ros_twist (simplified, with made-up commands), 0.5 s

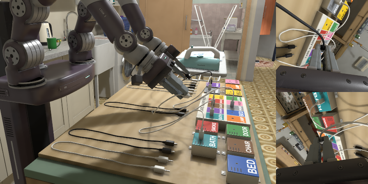R 610 -164 154, 76 12 -63, -65 17 -74, 12. L 584 95 144, 77 3 -64, 61 27 74, 12. Base. Camera 701 -860 390, -30 90 -32, 95 32 0

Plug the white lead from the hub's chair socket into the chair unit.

right_twist: {linear: {x: 0.149, y: -0.068, z: 0.013}, angular: {x: -1.10, y: -0.06, z: 0.56}}
right_gripper: {position: 0.000}
left_twist: {linear: {x: 0.086, y: -0.097, z: 0.036}, angular: {x: 1.09, y: -0.30, z: -1.49}}
left_gripper: {position: 0.000}
cmd_vel: {linear: {x: 0.000, y: 0.000}, angular: {z: 0.000}}
